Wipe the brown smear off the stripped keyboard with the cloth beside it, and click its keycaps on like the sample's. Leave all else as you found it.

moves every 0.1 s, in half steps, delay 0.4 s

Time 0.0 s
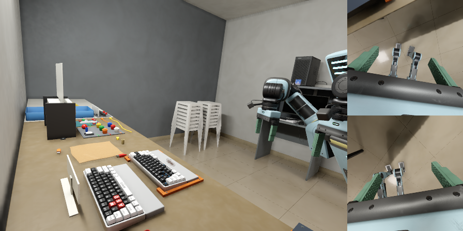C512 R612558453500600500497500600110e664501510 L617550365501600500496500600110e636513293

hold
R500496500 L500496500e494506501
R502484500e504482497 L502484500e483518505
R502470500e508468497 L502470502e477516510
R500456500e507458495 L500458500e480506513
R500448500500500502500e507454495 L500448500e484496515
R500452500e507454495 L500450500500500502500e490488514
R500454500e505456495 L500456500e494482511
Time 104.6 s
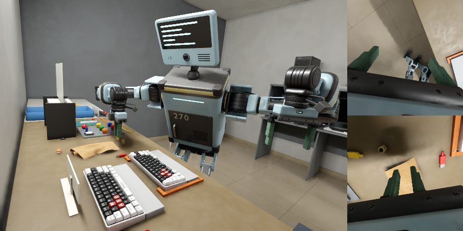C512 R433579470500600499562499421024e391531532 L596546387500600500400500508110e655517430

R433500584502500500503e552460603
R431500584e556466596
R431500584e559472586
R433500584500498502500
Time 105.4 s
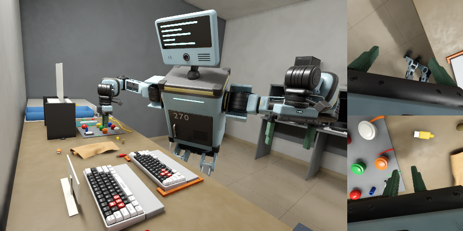C512 R403579508501600500562499421027e408515582 L596546387500600500400500508110e655517430

R431498584e535498529
R433500584
R433500584
R433500584
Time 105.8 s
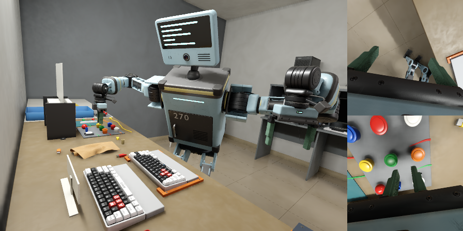C512 R390579524500600500562500422027e419510594 L597546387500600500400500508110e655517430

R433500582e505506505
R431500584e500510502
R433506582e491512495
R436518580e482518491
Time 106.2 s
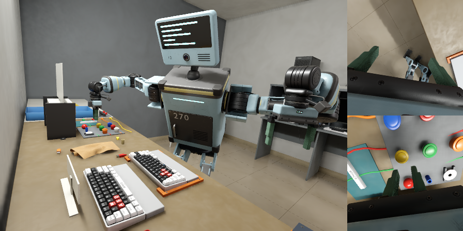C512 R372579545501600500562499422027e425509598 L596546387500600500400500508110e655517430

R439530573
R453538557
R469538535
R485524517
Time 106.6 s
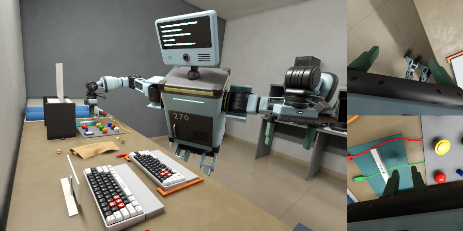C512 R357580563501600500562499422027e425511598 L596546387500600500400500508110e655517430

hold
hold
hold
R498516500
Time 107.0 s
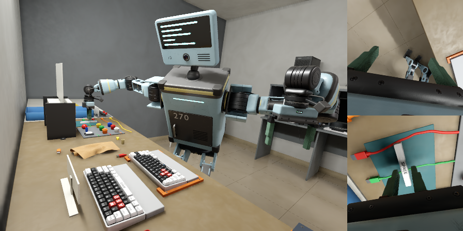C512 R349588574501600500562500422027e421514595 L596546387500600500400500508110e655517430

R498530498498500500500
R498528498
R500520500
R500512500
